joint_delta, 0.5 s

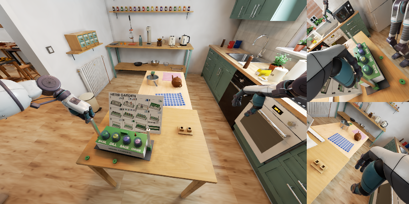R joints 107 85 -88 122 74 -60 31, 597 -402 345, 0 0 -100, 98 19 0, 53, tips 21 21 154, 34 94 155, 9 94 155. L joints 88 86 -82 108 124 -69 -79, 501 440 236, 3 -2 -100, 1 100 -2, 0, tips 17 -49 150, 31 -52 148, 9 -56 78. Torso joints 530. Base. Camera 160 11 715, 75 9 -65, 12 -99 0

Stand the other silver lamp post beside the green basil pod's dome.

R500498500499500499501501t500499500m500500500 L498500500500501502497522t503519502i494460508m499502515 B500500500
